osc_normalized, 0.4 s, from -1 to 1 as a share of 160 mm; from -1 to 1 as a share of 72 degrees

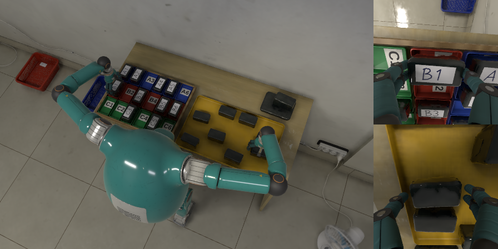R 366 -454 50, 0 -1 -100, -3 100 -1, 111, tips 0 -65 145, 12 64 146, -12 64 146. L 429 483 68, 0 -2 -100, 100 1 0, 97, tips 0 58 146, 12 -56 147, -12 -56 147. Base. Camera -327 -438 1753, 36 22 -90, 40 -91 -6

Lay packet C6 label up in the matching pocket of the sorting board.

[0.003, 0.005, -0.041, 0.000, 0.000, 0.000, -0.77, 0.000, 0.000, 0.000, 0.000, 0.000, 0.000, 0.000, 0.000, 0.000, 0.003, 0.001, -0.063, 0.000, 0.000, 0.000, -0.30, 0.000, 0.000, 0.000, 0.000, 0.000, 0.000, 0.000, 0.000, 0.000, 0.000, 0.000, 0.000]
